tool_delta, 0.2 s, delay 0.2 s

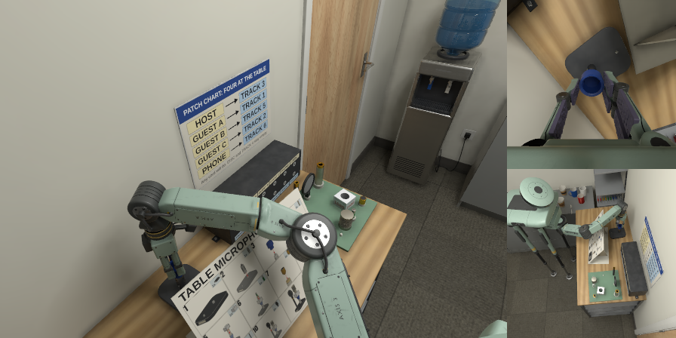R -258 696 447, 0 100 0, 37 0 -93, 39. Base. Camera 828, -4 64 77, 100 6 0

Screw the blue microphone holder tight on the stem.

R500500500500500512490 B500500500
